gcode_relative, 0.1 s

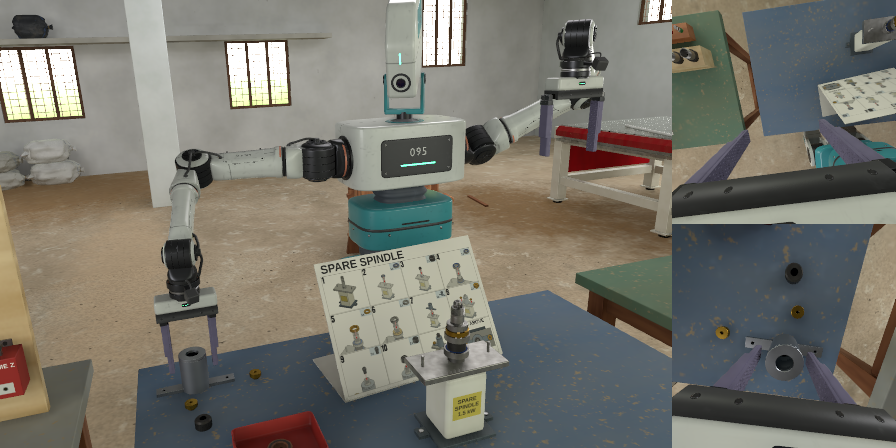R 249 -614 63, 0 0 -100, -2 -100 0, 80. L 342 300 477, 0 0 -100, 0 -100 0, 128. Base. Camera 1348 -641 689, -91 31 -29, 33 94 -4

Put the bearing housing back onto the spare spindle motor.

T1 G91 G1 X0.2 Y0.2 Z-0.3 A0.0 B0.0 C0.0 S46.6
